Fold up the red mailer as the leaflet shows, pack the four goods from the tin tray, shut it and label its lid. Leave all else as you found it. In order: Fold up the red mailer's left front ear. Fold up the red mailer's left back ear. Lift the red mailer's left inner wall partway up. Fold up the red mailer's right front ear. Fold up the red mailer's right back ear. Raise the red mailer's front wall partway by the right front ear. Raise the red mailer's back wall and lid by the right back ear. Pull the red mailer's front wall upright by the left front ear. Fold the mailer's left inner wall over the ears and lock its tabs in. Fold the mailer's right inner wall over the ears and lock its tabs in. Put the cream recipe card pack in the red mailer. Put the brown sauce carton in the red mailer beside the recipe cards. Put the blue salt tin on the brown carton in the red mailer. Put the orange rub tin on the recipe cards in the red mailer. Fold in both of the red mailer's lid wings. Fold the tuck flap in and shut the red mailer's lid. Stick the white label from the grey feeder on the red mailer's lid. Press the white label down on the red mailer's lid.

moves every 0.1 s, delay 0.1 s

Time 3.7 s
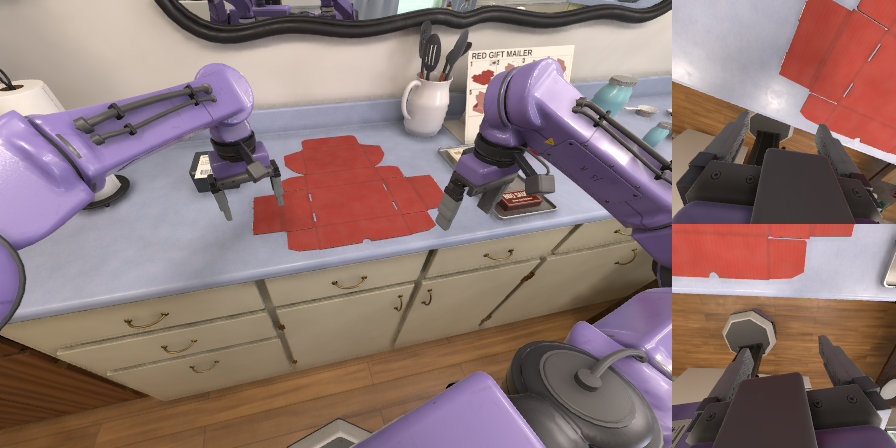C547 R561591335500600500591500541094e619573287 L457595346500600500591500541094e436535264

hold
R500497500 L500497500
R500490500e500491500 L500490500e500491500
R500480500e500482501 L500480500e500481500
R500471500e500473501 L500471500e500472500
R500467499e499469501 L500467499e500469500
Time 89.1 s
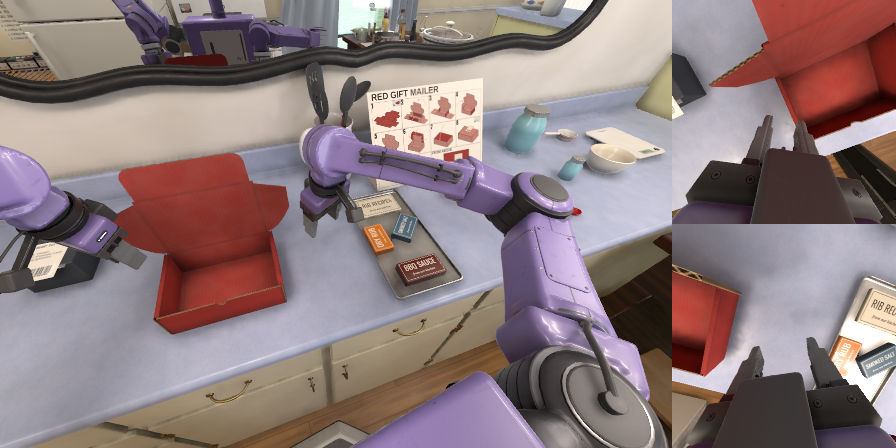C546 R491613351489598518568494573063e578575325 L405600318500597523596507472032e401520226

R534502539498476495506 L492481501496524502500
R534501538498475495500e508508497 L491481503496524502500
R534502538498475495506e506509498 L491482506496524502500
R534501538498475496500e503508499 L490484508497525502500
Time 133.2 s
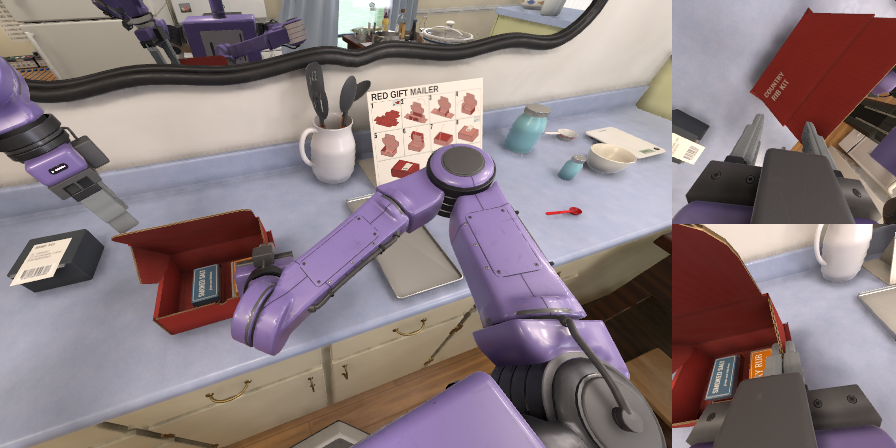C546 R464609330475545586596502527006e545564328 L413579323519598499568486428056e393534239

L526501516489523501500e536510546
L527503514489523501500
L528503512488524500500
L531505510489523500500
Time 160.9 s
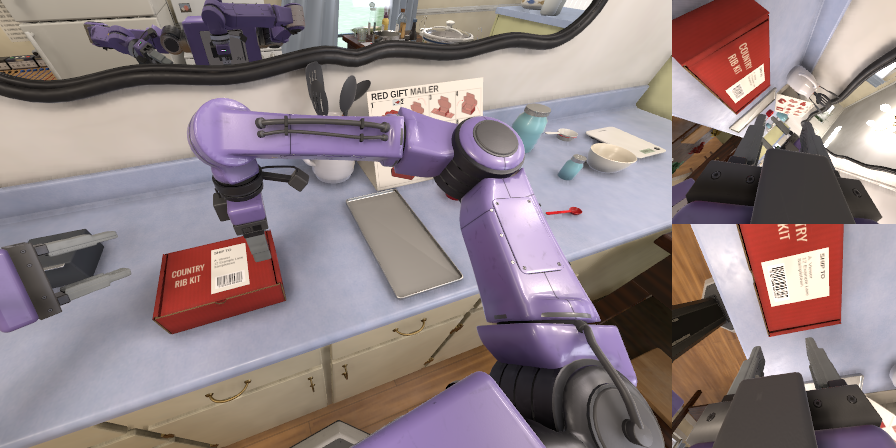C546 R464598325500600501470499595060e547552325 L415584309552540576484418554050e372568185

hold
hold
hold
hold
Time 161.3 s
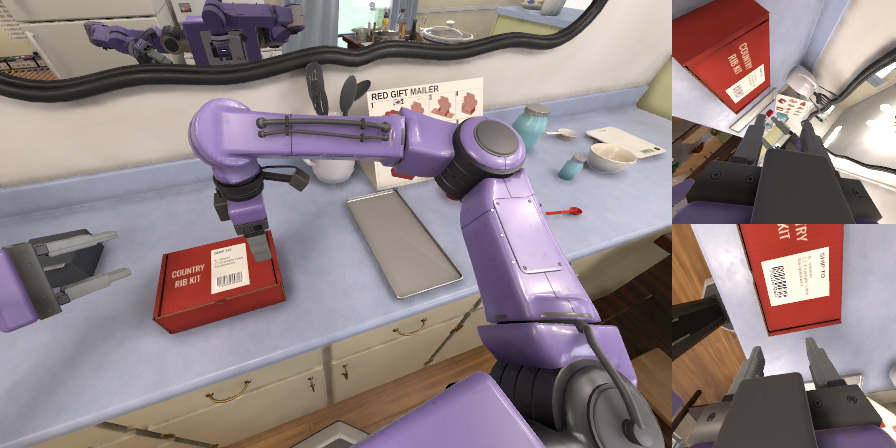C546 R464598325500600501470499595060e548552325 L415584309552540576484418555050e372568185

hold
hold
hold
hold
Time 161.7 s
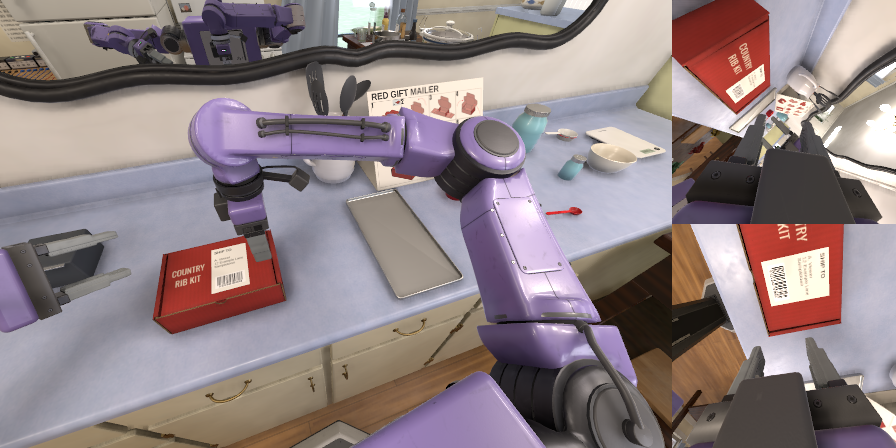C546 R464598325500600501470499595060e548552325 L415584309552540576484418554050e372568185

done
